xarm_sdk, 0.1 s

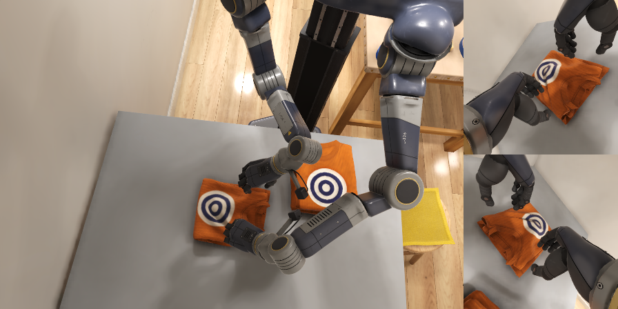R 403 27 874, 0 0 -100, 64 -76 0, 42, tips 15 19 124, 21 76 125, 4 76 125, -13 77 122, -27 79 109. L 551 64 875, 0 0 -100, 8 100 0, 43, tips 15 -18 124, 21 -76 125, 4 -76 125, -12 -77 122, -28 -79 109. Base. Camera 710 122 1890, -33 -20 -92, -49 87 -1
right.set_servo_cartesian([402.9, 26.6, 873.9, -179.9, 0.2, 40.1])
right.set_gripper_position(374)
right.move_thumb(14.5, 18.6, 123.8)
right.move_index(21.1, 75.9, 125.4)
right.move_middle(4.1, 75.9, 125.1)
right.move_ring(-12.5, 77.0, 121.6)
right.move_little(-27.5, 79.3, 109.1)
left.set_servo_cartesian([550.6, 63.8, 875.0, -179.8, 0.1, 175.4])
left.set_gripper_position(380)
left.move_thumb(15.0, -18.0, 123.9)
left.move_index(21.3, -75.8, 125.2)
left.move_middle(3.8, -76.0, 125.1)
left.move_ring(-12.1, -77.3, 122.0)
left.move_little(-27.7, -78.9, 109.0)
base.move(0.0, 0.0, 0.0)

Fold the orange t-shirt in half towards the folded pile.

right.set_servo_cartesian([401.8, 34.4, 865.4, -179.9, 0.1, 40.1])
right.set_gripper_position(382)
right.move_thumb(14.5, 17.7, 123.9)
right.move_index(21.0, 76.3, 125.2)
right.move_middle(4.1, 76.0, 125.0)
right.move_ring(-12.5, 76.5, 121.6)
right.move_little(-27.4, 79.1, 109.1)
left.set_servo_cartesian([546.4, 73.1, 867.2, -179.8, 0.0, 175.4])
left.set_gripper_position(386)
left.move_thumb(15.1, -17.1, 123.9)
left.move_index(21.6, -75.9, 125.2)
left.move_middle(3.8, -75.9, 125.1)
left.move_ring(-12.1, -77.1, 122.0)
left.move_little(-27.6, -78.7, 109.0)
